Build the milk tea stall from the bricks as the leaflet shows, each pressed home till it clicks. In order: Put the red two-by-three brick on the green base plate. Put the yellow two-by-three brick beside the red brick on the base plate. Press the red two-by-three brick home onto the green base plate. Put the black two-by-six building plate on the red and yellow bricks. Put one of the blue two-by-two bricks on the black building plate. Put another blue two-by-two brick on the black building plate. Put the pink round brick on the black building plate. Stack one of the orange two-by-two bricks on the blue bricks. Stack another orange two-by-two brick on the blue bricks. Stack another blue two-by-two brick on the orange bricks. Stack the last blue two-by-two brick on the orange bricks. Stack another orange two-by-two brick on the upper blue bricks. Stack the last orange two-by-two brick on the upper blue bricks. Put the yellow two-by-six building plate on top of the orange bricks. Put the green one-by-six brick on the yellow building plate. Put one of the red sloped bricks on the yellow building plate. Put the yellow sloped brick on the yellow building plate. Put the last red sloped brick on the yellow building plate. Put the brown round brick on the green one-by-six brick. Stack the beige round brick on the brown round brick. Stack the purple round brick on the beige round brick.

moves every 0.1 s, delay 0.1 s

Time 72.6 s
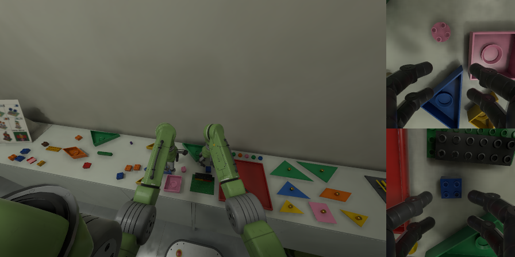C544 R525664350500600500400500506042t518471647i518529647m482529647r482471646e542615275 L473656343500600500484500401044t518530646i518470646m482470646r482530646e459612269

R500515500
R500514499
R500512499
R500508499
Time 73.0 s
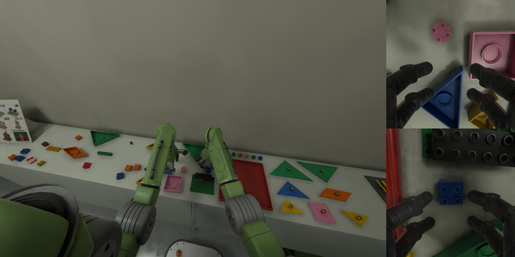C544 R525670350500600500400500506042t518471647i518529647m482529647r482471646e542617275 L473656343500600500484500401044t518530646i518470646m482470646r482530646e459612269

R500506499
R501504498
hold
hold
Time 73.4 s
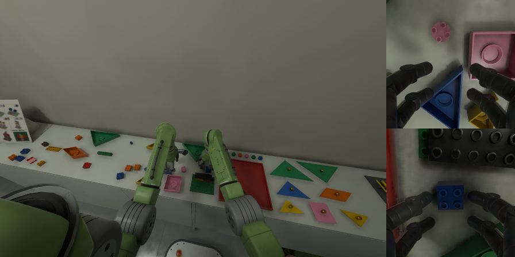C544 R525672350500600500400500506042t518471647i518529647m482529647r482471646e542618275 L473656343500600500484500401044t518530646i518470646m482470646r482530646e459612269

R500499499
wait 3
Rt500506500i500494500m500494499r500505500
Rt500511500i500489500m500488499r500511500
Rt500512500i500488500m500487500r500511500
Rt500502500i500496500m500496500r500504500
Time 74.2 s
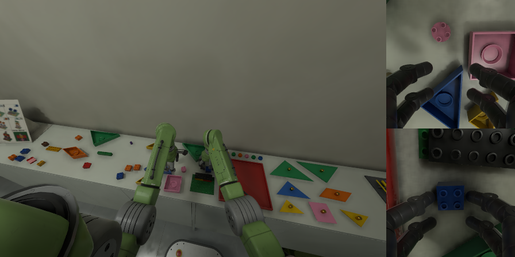C544 R525672350500600500400500506033t518476647i518525647m482525646r482475646e542619275 L473656343500600500484500401044t518530646i518470646m482470646r482530646e459612269

Rt500509496i500485494m500488495r500512495
Rt500520491i500470486m500476488r500524488
Rt500528486i500462479m500467481r500533481
Rm500476486r500524486
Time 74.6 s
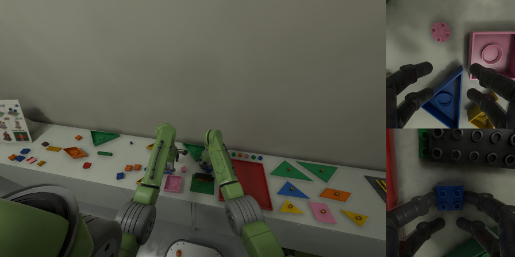C544 R525672350500600500400500506026t518479646i518521646m482510642r482489642e542619275 L473656343500600500484500401044t518530646i518470646m482470646r482530646e459612269

Rt500530486i500461479m500479488r500521489
Ri500460479
hold
hold
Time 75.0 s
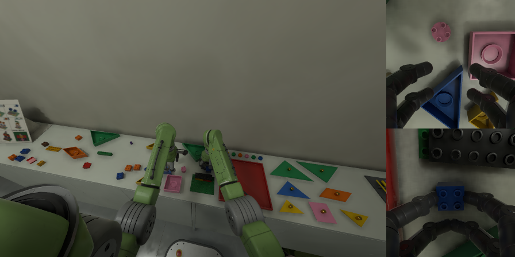C544 R525672350500600500400500506025t518480646i518521646m482505640r482495640e542619275 L473656343500600500484500401044t518530646i518470646m482470646r482530646e459612269

R500498499
R500496499
R500491499
R501485499
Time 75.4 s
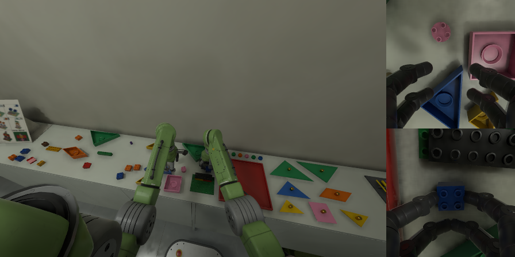C544 R525672350500600500400500506025t518481646i518521646m482505641r482495641e542618275 L473656343500600500484500401044t518530646i518470646m482470646r482530646e459612269

R501480499
R500477499
R500478499
R500483499
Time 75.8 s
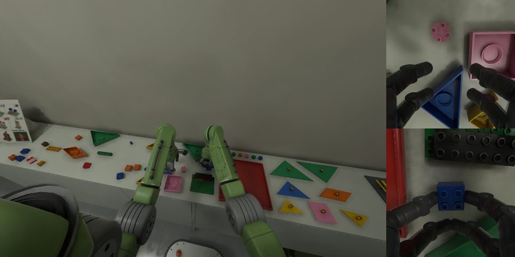C544 R525664350500600500400500506025t518481646i518521646m482505641r482495641e542615275 L473656343500600500484500401044t518530646i518470646m482470646r482530646e459612269

R501489499
hold
R500498499
hold
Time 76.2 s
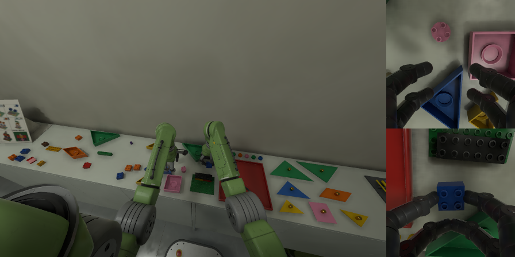C544 R525659350500600500400500506025t518481646i518521646m482505641r482495641e542613276 L473656343500600500484500401044t518530646i518470646m482470646r482530646e459612269

hold
hold
R501499496500493500500
R502498493500486500500
R502498490500478500500
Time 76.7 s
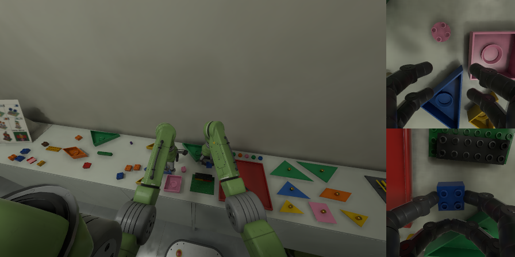C544 R525659349500600500400500502025t518481646i518521646m482505641r482495641e542613275 L473656343500600500484500401044t518530646i518470646m482470646r482530646e459612269

R502498487500472500500
R502499484500466500500
R502499483500463500500t500528487i500459478
R501499483499461500500
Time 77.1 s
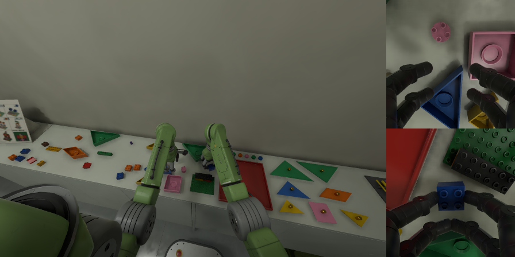C544 R526659345500600500407500463025t518481646i518521646m482505641r482495641e543613271 L473656343500600500484500401044t518530646i518470646m482470646r482530646e459612269

R501499483499461500500
R501500482500461500500
R501500482500461500500
R501500482500461500500
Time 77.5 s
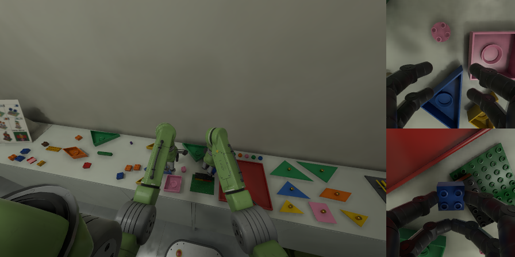C544 R526659338500600500442500419025t518480646i518521646m482505641r482495641e544612264 L473656343500600500484500401044t518530646i518470646m482470646r482530646e459612269

R501500482500461500500
R501499481500461500500
R501499481500461500500e503501485
R501500480500461500500e503506485
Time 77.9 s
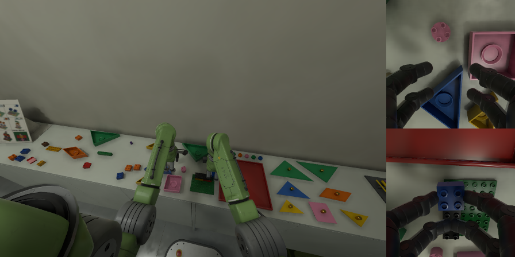C544 R526659330499600500496500400025t518480646i518521646m482505641r482495641e545610256 L473656343500600500484500401044t518530646i518470646m482470646r482530646e459612270

R500500480500461500500e503508485 Le500500501
R498500479500461500500
R496501478499461499500
R493504477499461499500
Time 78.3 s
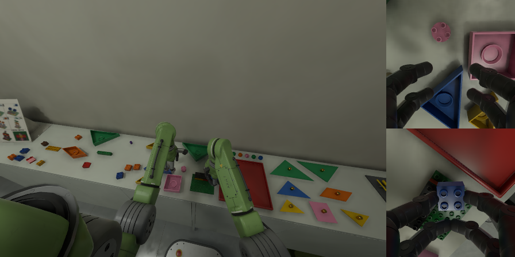C544 R526658322499600501551501414025t518480646i518521646m482505641r482495641e547611249 L473655343500600500484500401044t518530646i518470646m482470646r482530646e459611270

R491507479500462500500
R492510486500465500500
R494511495500470500500
R496510499500476501500 L500500499
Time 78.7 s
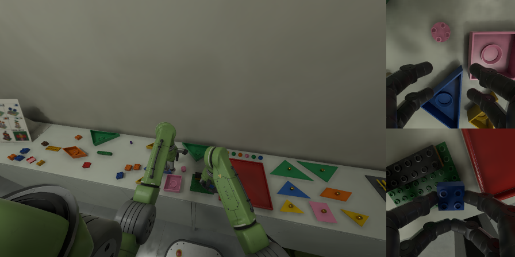C544 R523661315500600500588500453025t518480646i518521646m482505641r482495641e548610243 L473655344500600500484500401044t518530646i518470646m482470646r482530646e459611270

R497507500500482501500
R498504500500488500500
R499503500500492500500
hold
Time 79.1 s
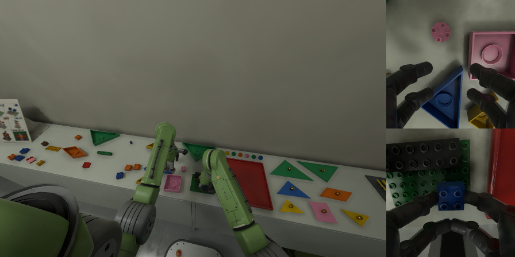C544 R521664314500600500598500480025t518480646i518521646m482505641r482495641e547611242 L473655343500600500484500401044t518530646i518470646m482470646r482530646e459611270

hold
hold
R500504499501500500500
R500508499
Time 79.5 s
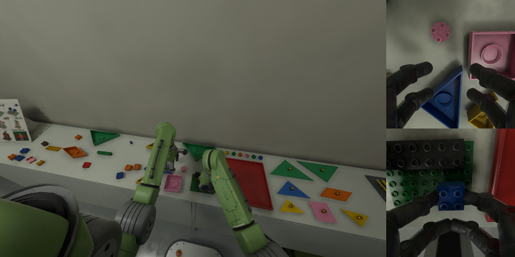C544 R521665315499600500599501483025t518480646i518521646m482505641r482495641e547611243 L473655343500600500484500401044t518530646i518470646m482470646r482530646e459611270

R500509499e500510500 Le500499500
R501507500
R501506499
R500503499
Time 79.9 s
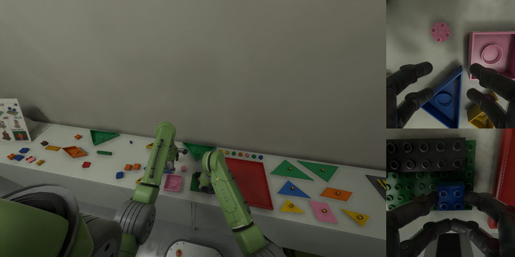C544 R521668315500600500599500483025t518480646i518521646m482505641r482495641e548613242 L473655343500600500484500401044t518530646i518470646m482470646r482530646e459610270

R499501499
hold
R500500498
hold
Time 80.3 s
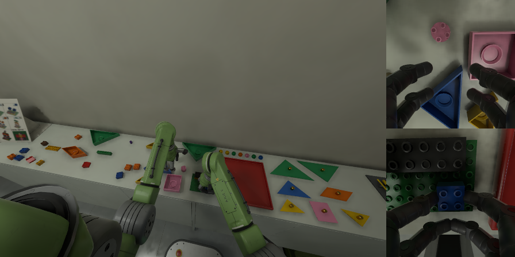C544 R521668315500600500599501483025t518480646i518521646m482505641r482495641e547614242 L473655343500600500484500401044t518530646i518470646m482470646r482530646e459610270

R502500498
R502500499
R501500501
Re498509505
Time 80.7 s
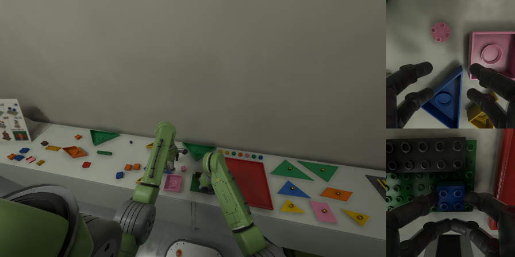C544 R522668315499600500599501483025t518480646i518521646m482505641r482495641e548614242 L473655343500600500484500401044t518530646i518470646m482470646r482530646e459610270

R499500500
R499501499
R500503498500499500500
R500505498
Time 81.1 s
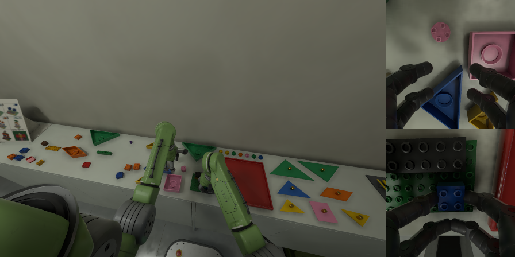C544 R521669315500600501599500483025t518481646i518521646m482505641r482495641e547615243 L473655343500600500484500401044t518530646i518470646m482470646r482530646e459610270

R500507498
R500508498
R500509498
R500509498
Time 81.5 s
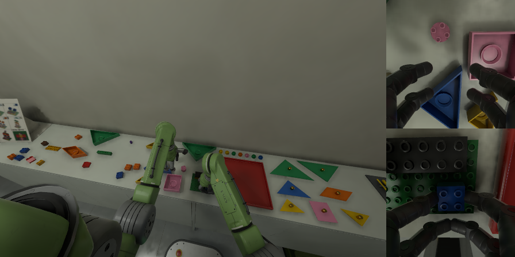C544 R521670316500600501599501484025t518481646i518521646m482505641r482495641e547616243 L473655344500600500484500401044t518530646i518470646m482470646r482530646e459610270

R500509498
hold
R500509498498500500500
hold
R500508498t500521491i500468486m500484491r500516491 L499500500
R501504498t500507498i500488497m500494498r500506498 L493498500
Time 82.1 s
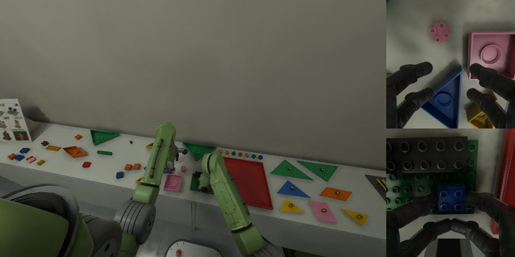C544 R521670316500600502599500484025t518481646i518522646m482505641r482495641e547616243 L473655344500600500484500401044t518530646i518470646m482470646r482530646e459610270

R500500498t500499500i500500501m500501500r500499500 L484496501
R500499498t500499500i500501500r500499500 L474494501
Rt500499500i500501500m500501500r500499500 L466492499
Rt500498500i500501500m500502500r500498500 L459490498
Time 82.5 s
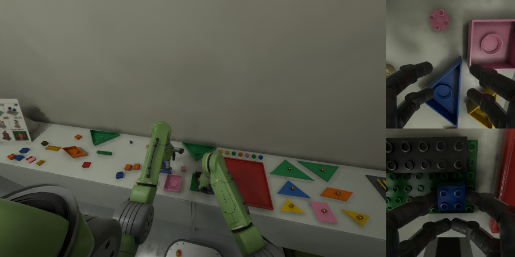C544 R521669315500600501599500484029t518479646i518523647m482507642r482493641e547615242 L467653344500600500484500401044t518530646i518470646m482470646r482530646e458610269

Rt500494500i500505500m500508501r500492501 L456489498
Rt500490500i500508499m500516503r500484503 L458490499
Rt500494500i500509499m500517504r500483504 L463491500500500501500
R501496500i500504500m500514504r500486504 L471492500
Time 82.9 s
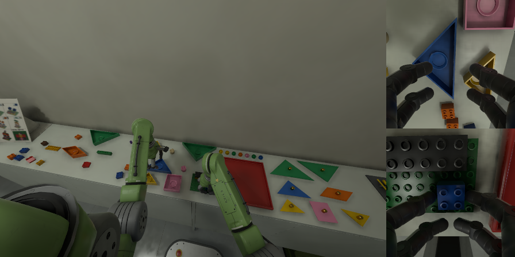C544 R521669315500600500599500484038t518473646i518527647m482514643r482486642e548615243 L450649344501600500484500401044t518530646i518470646m482470646r482530646e454608270

R501492500t500501500i500499500m500508502r500491502 L480495499
R500487499m500505501r500495501 L490497499
R499484499500502500500
R493485503500513500500
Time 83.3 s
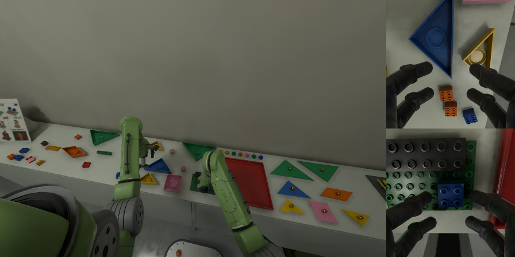C544 R521666315500600500599500484044t518471646i518530646m482527646r482472646e548614242 L440647344501600500484500401044t518530646i518470646m482470646r482530646e452607271

R487487507500526500500
R484489509500535500500 L500500499
R483490510500539500500
R483490509500540500500
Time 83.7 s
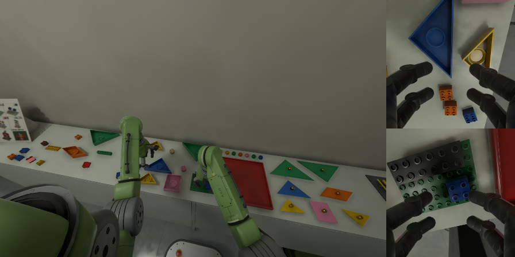C544 R517661318500600500588500453043t518471646i518530646m482529646r482471646e545613247 L440647344500600500484500401044t518530646i518470646m482470646r482530646e452607271

R483489509500540500500
R484489509500540500500
R484490509500540501500
R483492509501540501500
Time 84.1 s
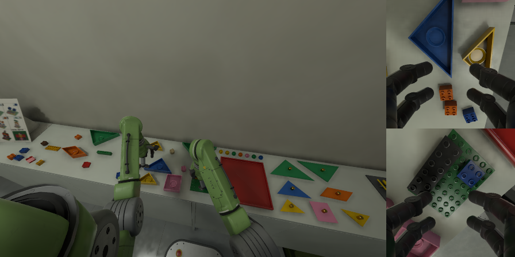C544 R510657322500600500547500412043t518471646i518530646m482529646r482471646e541613254 L440647344500600500484500401044t518530646i518470646m482470646r482530646e452607271

R482494509501540500500
R483496509500537500500
R485498508500533500500
R487500507500526501500
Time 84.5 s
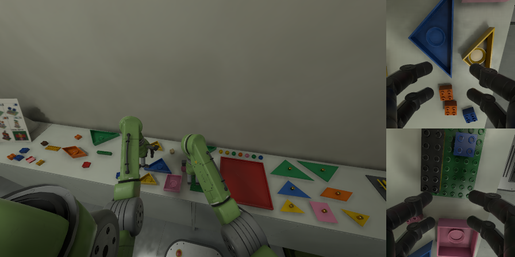C544 R502654326500600500491500400043t518471646i518530646m482529646r482471646e536614261 L440647344500600500484500401044t518530646i518470646m482470646r482530646e452607271

R489500506501519501500
R494499503501510501500
hold
R501500498500500500500
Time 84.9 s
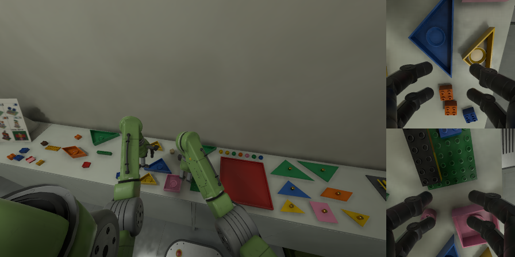C544 R497654329500600500463500407043t518471646i518530646m482529646r482471646e533615264 L440647344500600500484500401044t518530646i518470646m482470646r482530646e452607270

hold
hold
hold
B500502500
R501499499 B500505500
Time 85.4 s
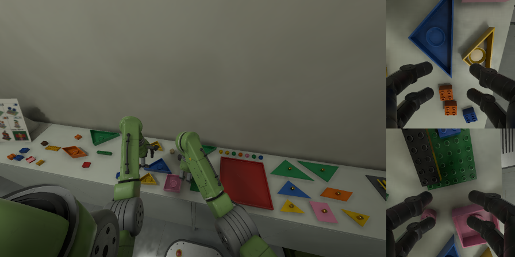C544 R497655329500600500462500407043t518471646i518530646m482529646r482471646e533615265 L440647344500600500484500401044t518530646i518470646m482470646r482530646e452607270

B500508500
B500512500
B500516500
B500519500
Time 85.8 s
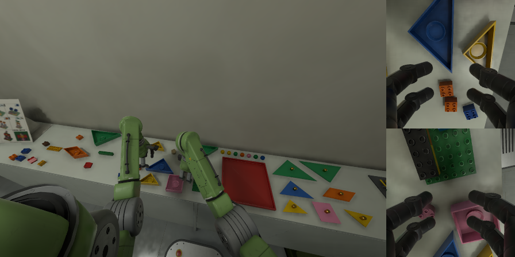C544 R497654329500600500463500407043t518471646i518530646m482529646r482471646e533615265 L440647344500600500484500401044t518530646i518470646m482470646r482530646e452607270

B500522500
B500526500
B500529500
B500532501
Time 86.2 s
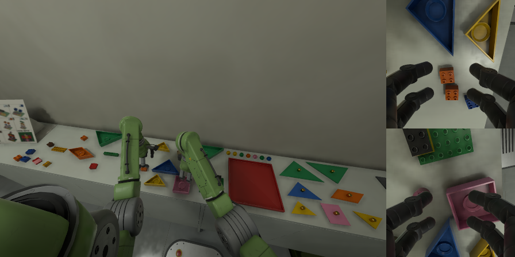C544 R497654329500600500463500407043t518471646i518530646m482529646r482471646e534615264 L440647344500600500484500401044t518530646i518470646m482470646r482530646e453607270

B500535501
B500538500
B500541500
B500544500
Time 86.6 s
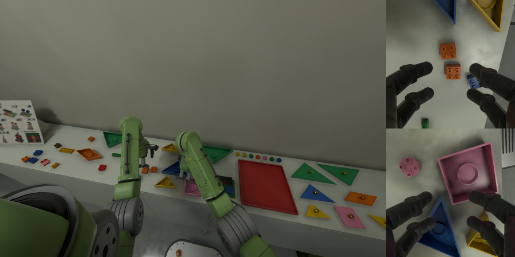C544 R497654329500600500463500407043t518471646i518530646m482529646r482471646e535615264 L440647344500600500484500401044t518530646i518470646m482470646r482530646e454607270

B500547500
B500549500
B500551501
B500554501
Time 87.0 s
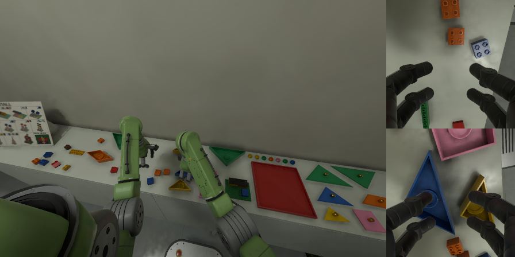C544 R497654329500600500463500407043t518471646i518530646m482529646r482471646e535615264 L440647344500600500484500401044t518530646i518470646m482470646r482530646e454607270

B500556500
B500558500
B499559500
B499561501
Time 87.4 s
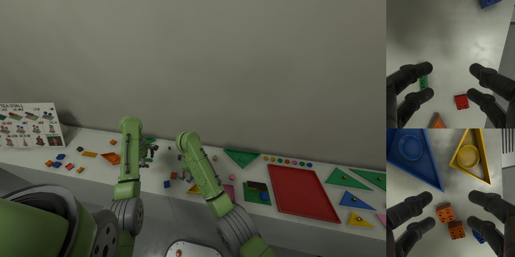C544 R497654329500600500463500407043t518471646i518530646m482529646r482471646e536615264 L440647344500600500484500401044t518530646i518470646m482470646r482530646e455607270

B500562501
B500564501
B500565500
B500566500
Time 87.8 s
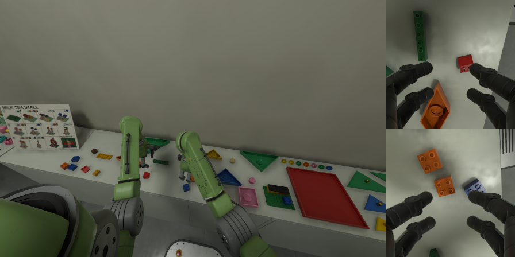C544 R497654329500600500463500407043t518471646i518530646m482529646r482471646e536615264 L440647344500600500484500401044t518530646i518470646m482470646r482530646e455607270

B500567500
B500567501
B500568501
B500568500
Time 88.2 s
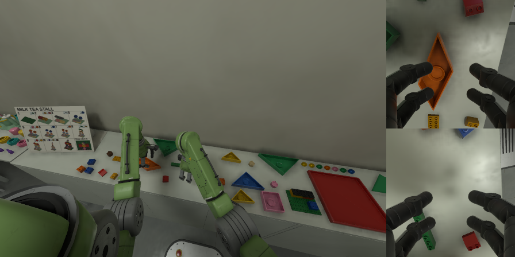C544 R497654329500600500463500407043t518471646i518530646m482529646r482471646e536615264 L440647344500600500484500401044t518530646i518470646m482470646r482530646e455607270

B500568500
B500567500
B500567501
B500567501
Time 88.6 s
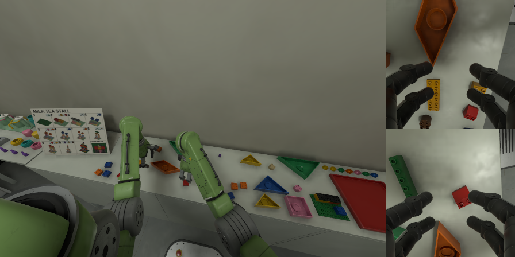C544 R497654329500600500463500407043t518471646i518530646m482529646r482471646e537615264 L440647344500600500484500401044t518530646i518470646m482470646r482530646e456607270

B500566500
B499565500
B499564500
B500562501
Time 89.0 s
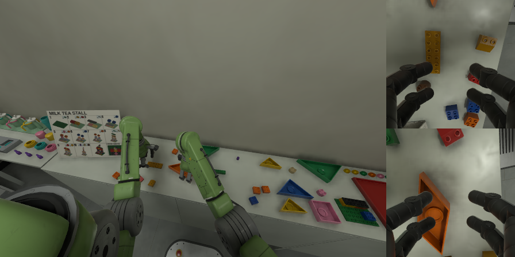C544 R497654329500600500463500407043t518471646i518530646m482529646r482471646e533615264 L440647344500600500484500401044t518530646i518470646m482470646r482530646e452607270

B500561501
B500560501
B500558500
B500556500
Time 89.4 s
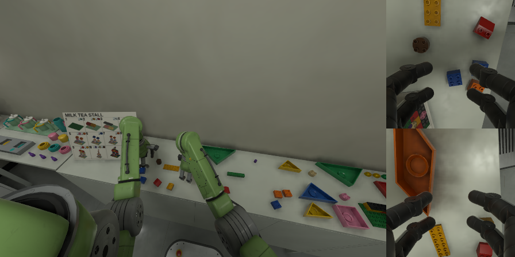C544 R497654329500600500463500407043t518471646i518530646m482529646r482471646e536615264 L440647344500600500484500401044t518530646i518470646m482470646r482530646e455607270

B500554500
B500551500
B500549500
B500547500
